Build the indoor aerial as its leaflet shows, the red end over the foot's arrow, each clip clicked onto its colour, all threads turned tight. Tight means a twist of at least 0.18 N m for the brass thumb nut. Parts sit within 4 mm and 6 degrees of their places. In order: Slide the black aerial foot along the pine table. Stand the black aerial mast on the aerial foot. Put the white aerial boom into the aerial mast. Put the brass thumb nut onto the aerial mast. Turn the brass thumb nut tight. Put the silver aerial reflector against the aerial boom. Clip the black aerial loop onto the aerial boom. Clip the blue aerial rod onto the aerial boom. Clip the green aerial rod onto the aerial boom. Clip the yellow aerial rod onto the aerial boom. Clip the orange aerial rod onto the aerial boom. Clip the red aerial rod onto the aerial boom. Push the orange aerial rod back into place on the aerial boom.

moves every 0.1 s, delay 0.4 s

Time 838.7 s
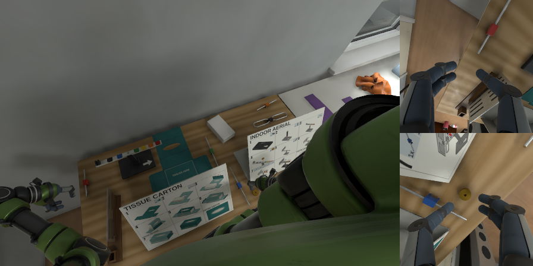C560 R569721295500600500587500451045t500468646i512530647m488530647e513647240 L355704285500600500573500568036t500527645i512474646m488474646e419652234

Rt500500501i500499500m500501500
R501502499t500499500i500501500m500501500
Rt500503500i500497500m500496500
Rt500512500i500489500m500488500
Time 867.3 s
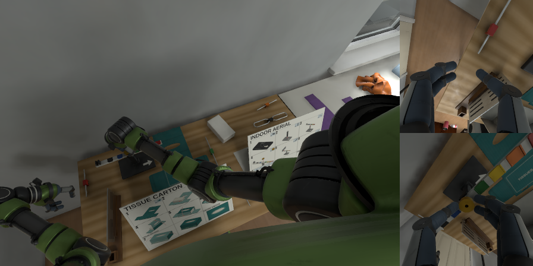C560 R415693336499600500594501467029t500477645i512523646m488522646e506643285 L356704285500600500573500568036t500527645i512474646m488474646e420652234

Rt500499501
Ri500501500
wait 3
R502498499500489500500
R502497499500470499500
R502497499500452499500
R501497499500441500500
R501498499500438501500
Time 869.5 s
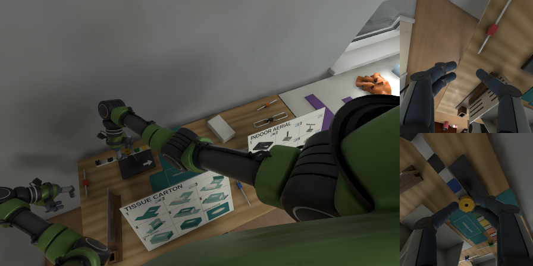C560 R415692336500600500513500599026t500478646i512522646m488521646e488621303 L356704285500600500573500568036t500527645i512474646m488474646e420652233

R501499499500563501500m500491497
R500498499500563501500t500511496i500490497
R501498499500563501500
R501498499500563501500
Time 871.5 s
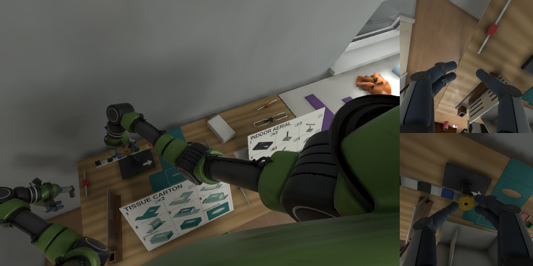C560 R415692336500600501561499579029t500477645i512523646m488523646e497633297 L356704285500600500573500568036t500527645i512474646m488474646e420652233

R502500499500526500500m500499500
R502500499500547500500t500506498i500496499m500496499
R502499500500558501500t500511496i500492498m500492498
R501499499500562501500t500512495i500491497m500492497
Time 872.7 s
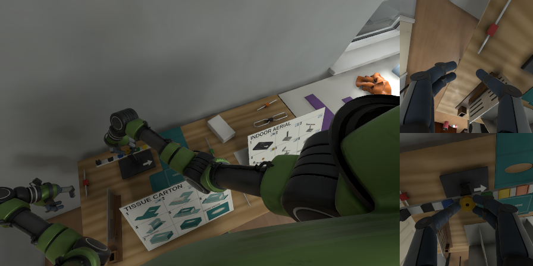C560 R415693336501600500595499531020t500481645i512520646m488518646e503639292 L356704285500600500573500568036t500527645i512474646m488474646e420652234

R501497499500474500500t500498500i500503500m500503500
R502497499500453500500t500497500i500503500m500503500
R502497499500442500500m500503500
R501498499500438501500
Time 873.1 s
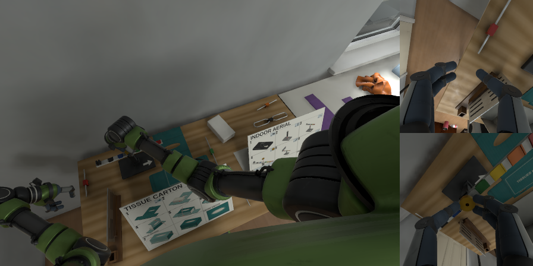C560 R415693336500600500596500471022t500480645i512520647m488518646e505642286 L356704285500600500573500568036t500527645i512474646m488474646e420652234

R500498499500437501500
R500498499500437501500
R501498499499437501500
R501498499499437501500t500499500m500501500
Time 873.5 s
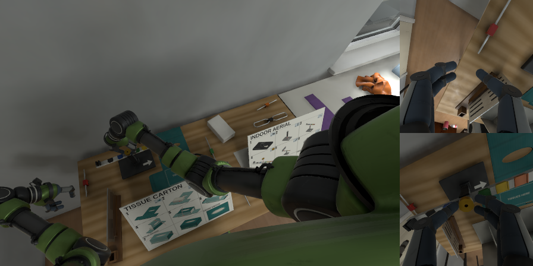C560 R415692336501600500599499510028t500477645i512523647m488521646e504640289 L356704285500600500573500568036t500527645i512474646m488474646e420652234

R501499500499437501500
R501500499499448501500t500504500i500495500m500496500
R502500498499468500500
R502500498499497500500i500495500
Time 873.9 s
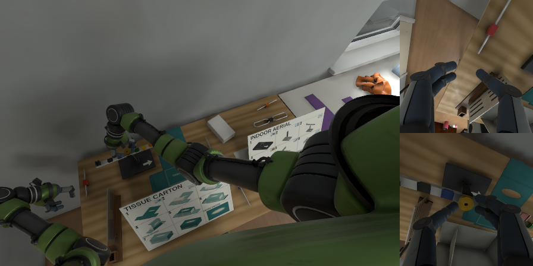C560 R415692336501600501561499579029t500477645i512524647m488522646e497633297 L356704285500600500573500568036t500527645i512474646m488474646e420652233

R502500499500526500500t500502499i500498499
R502500500500547500500t500506498i500495498m500496499
R502499500500558500500t500510496i500493497m500493497
R501499499500562500500t500510496i500492497
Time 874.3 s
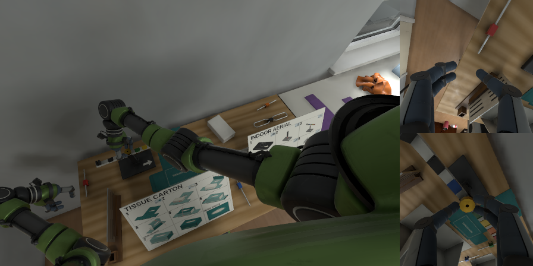C560 R415693336500600500513500599024t500479645i512520647m488520646e488621303 L356704285500600500573500568036t500527645i512474646m488474646e420652233

R501499499500563501500t500510496m500493497
R500499499500563501500t500506498i500494498m500497499
R501498499500563501500
R501498499500563501500m500496499
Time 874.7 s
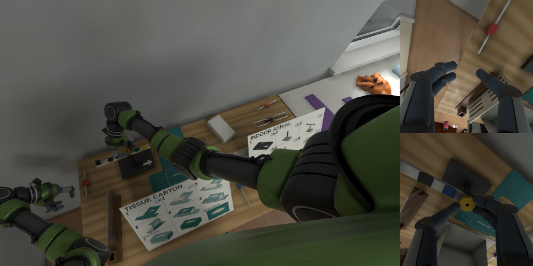C560 R415693336500600500551499586021t500481645i512520646m488518646e494629300 L356704285500600500573500568036t500527645i512474646m488474646e420652233

R501498499500563501500
R500498499500552501500t500503499i500497499m500498499
R500498499500533501500t500501500i500501500m500501500
Rt500499500i500502500m500502500
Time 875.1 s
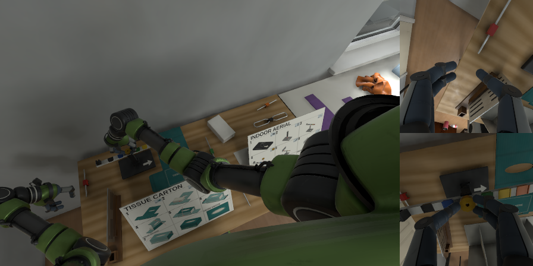C560 R415693336501600500597499522021t500481644i512520646m488519646e502639292 L356704285500600500573500568036t500527645i512474646m488474646e420652234

Rt500497500i500503500m500503500
hold
hold
Rt500498500i500501500m500502500
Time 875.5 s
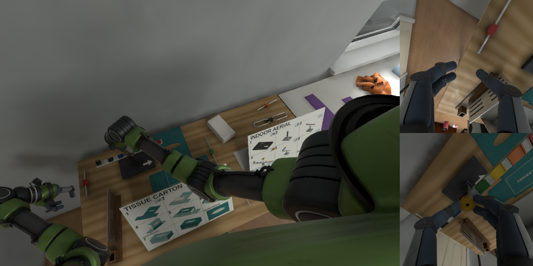C560 R415693336500600499595500469023t500480645i512521646m488520646e505642286 L356704285500600500573500568036t500527645i512474646m488474646e420652234

hold
Ri500501500
Rt500499501m500501501
Rt500498501
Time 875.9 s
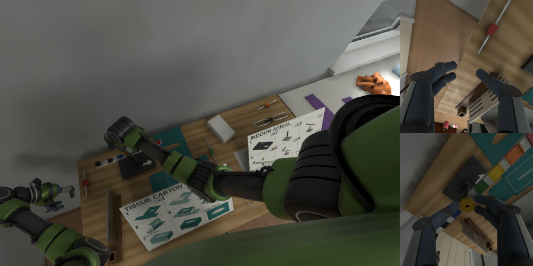C560 R415693336500600500594500467028t500477644i512523646m488522646e505642286 L356704285500600500573500568036t500527645i512474646m488474646e420652234

hold
Rm500501500
hold
hold
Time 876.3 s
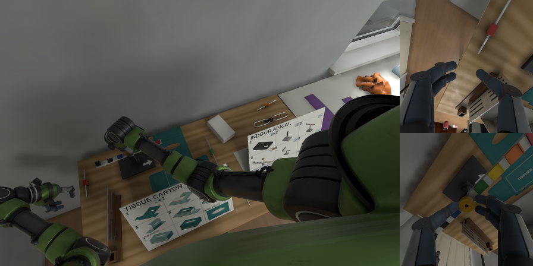C560 R415693336500600500594500467031t500476645i512524646m488523646e505642286 L356704285500600500573500568036t500527645i512474646m488474646e420652234

hold
R501499499501496500500
R502498499500479500500
R502497499500460500500
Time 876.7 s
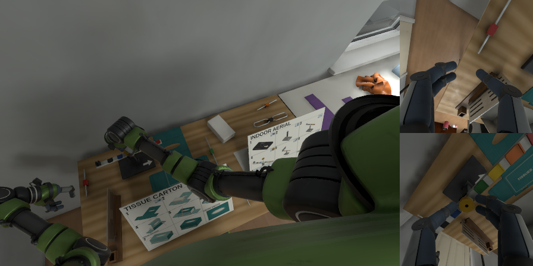C560 R415693336500600500594500467033t500475645i512524646m488525647e505642286 L356704285500600500573500568036t500527645i512474646m488474646e420652234

R502497499500446500500
R501498499500440501500
R500498500500437501500
R500498500499437501500
R500498499499437501500
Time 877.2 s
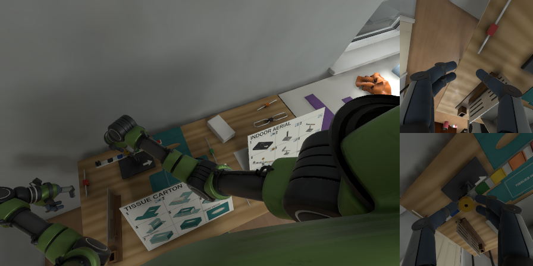C560 R415692336501600500599499485033t500475645i512524646m488525647e505642287 L356704285500600500573500568036t500527645i512474646m488474646e420652234

R501498499499437501500
R501499499499437501500
R502499499499440501500t500504500i500496500m500496500
R502500498499457500500t500505500m500495500
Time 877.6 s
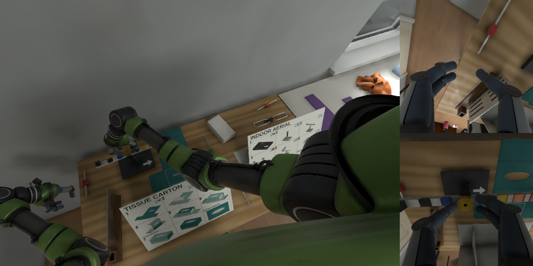C560 R415692336501600501585499552033t500475645i512524646m488525647e500636294 L356704285500600500573500568036t500527645i512474646m488474646e420652233

R502500498500481500500t500505500i500496500m500495500
R501501499500512500500t500501500i500499500m500499500
R501500499500538500500t500505498i500496499m500496499
R502500500500554500500t500510497i500492498m500493498
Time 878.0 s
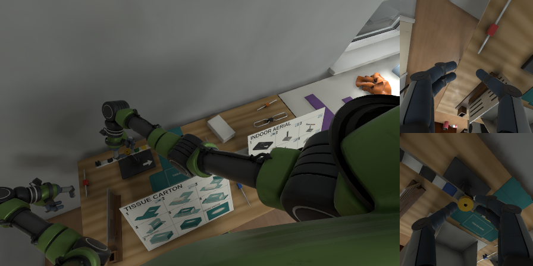C560 R415692336500600500530500595032t500475645i512524646m488524647e490625302 L356704285500600500573500568036t500527645i512474646m488474646e420652233

R502499499500561500500t500512495i500490497m500491497
R501498499500562501500t500511496
R501498499500563501500t500509497m500494498
R501498499500563501500t500507498i500492498
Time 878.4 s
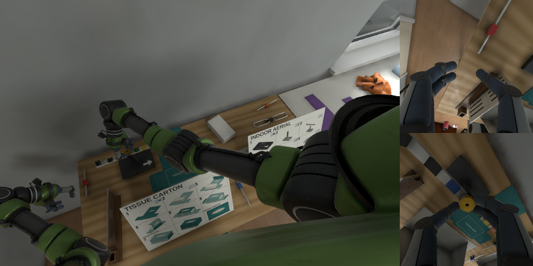C560 R415693336500600500528500596024t500479645i512521646m488520646e490624302 L356704285500600500573500568036t500527645i512474646m488474646e420652233

R501498499500563501500m500495499
R501499499500563501500
R501499499500559501500t500506498i500494498m500496499
R500498499501542501500t500502499i500498499m500499499
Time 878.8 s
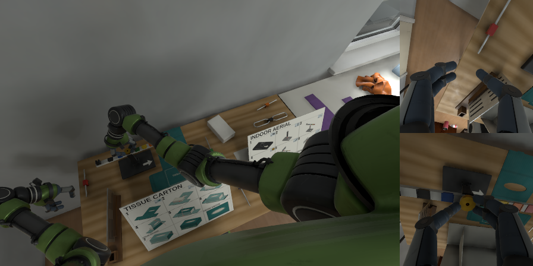C560 R415693336501600500583499555020t500482644i512520646m488518646e499636295 L356704285500600500573500568036t500527645i512474646m488474646e420652233

R501498499501519501500t500499500i500501500m500501500
R501497499500488501500t500498500i500502500m500502500
R501497499500463500500t500497500i500504500m500503500
R501497499500447500500m500503500
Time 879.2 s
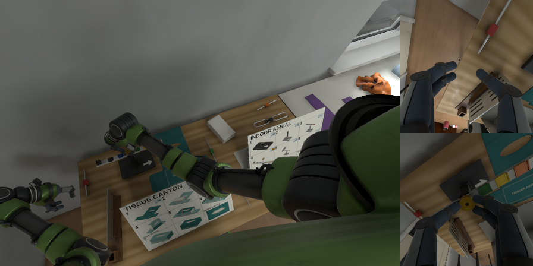C560 R415693336501600500600499496021t500481645i512519646m488518646e505642287 L356704285500600500573500568036t500527645i512474646m488474646e420652234

R501498499500440500500t500498500i500502500m500503500
R501497499500437501500m500503500
R501498499499437501500t500499500m500502500
R501498499499437501500
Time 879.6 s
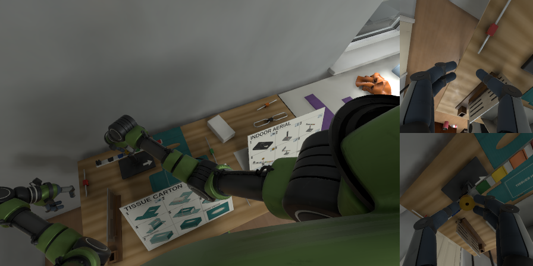C560 R415692336501600500599499485025t500478645i512522646m488520646e505642287 L356704285500600500573500568036t500527645i512474646m488474646e420652234

R501498499499437501500
R501499499499437501500t500499500
R501500499499440501500t500503500i500496500m500497500
R501500498499457500500i500495500m500496500
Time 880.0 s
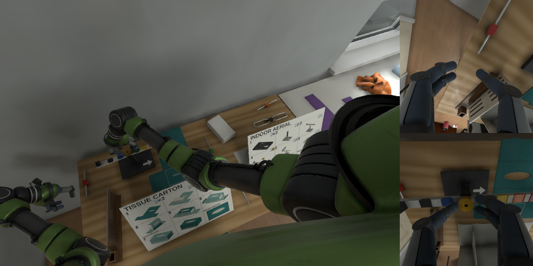C560 R415692336501600501585499552030t500476645i512524646m488523646e500636294 L356704285500600500573500568036t500527645i512474646m488474646e420652234

R501500498499480500500t500504500
R502500499500512500500t500501500i500499500m500500501
R502500499500538500500t500504499i500497499m500497499
R502500500500554500500t500509497i500493498m500494498
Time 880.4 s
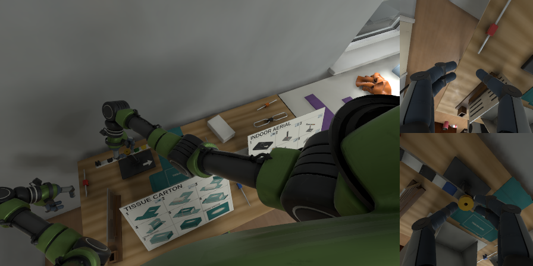C560 R415693336500600501530500595030t500476645i512523646m488523646e490625302 L356704285500600500573500568036t500527645i512474646m488474646e420652233

R502499499500561500500t500512496i500491497m500491497
R501499499500563501500t500510496i500491497
R501499499500563501500t500510497i500489497m500492498
R501498499500563501500t500509497i500490497m500493498
